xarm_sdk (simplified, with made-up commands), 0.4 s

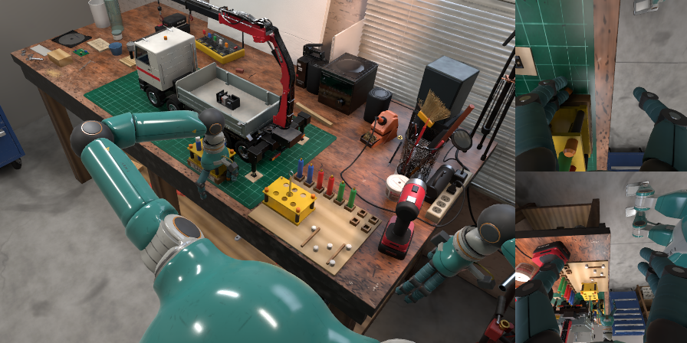R 360 -191 989, 4 33 -94, -99 12 0, 110, tips 0 -64 146, 12 63 147, -12 63 147. L 425 413 849, 0 -1 -100, -99 16 0, 95, tips 0 56 145, 12 -56 147, -12 -56 147. Base. Camera -227 -184 1735, 60 41 -69, 57 -82 0
right.set_servo_cartesian([360.4, -191.5, 989.4, -179.9, 19.4, -97.1])
right.set_gripper_position(740)
right.move_thumb(0.0, -63.8, 145.7)
right.move_index(11.5, 63.1, 146.8)
right.move_middle(-11.5, 63.1, 146.8)
left.set_servo_cartesian([425.2, 413.2, 849.2, 179.9, -0.6, -99.4])
left.set_gripper_position(644)
left.move_thumb(0.0, 56.4, 145.2)
left.move_index(11.5, -55.9, 146.8)
left.move_middle(-11.5, -56.4, 146.9)
base.move(0.0, 0.0, 0.0)

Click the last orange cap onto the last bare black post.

right.set_servo_cartesian([360.6, -191.5, 989.5, -179.9, 19.4, -97.1])
right.set_gripper_position(741)
right.move_thumb(0.0, -64.0, 145.7)
right.move_index(11.5, 62.6, 147.2)
right.move_middle(-11.5, 62.6, 147.2)
left.set_servo_cartesian([423.7, 412.0, 847.3, 179.8, -0.6, -99.4])
left.move_thumb(0.0, 56.8, 145.2)
left.move_index(11.5, -56.3, 146.7)
left.move_middle(-11.5, -55.6, 146.6)
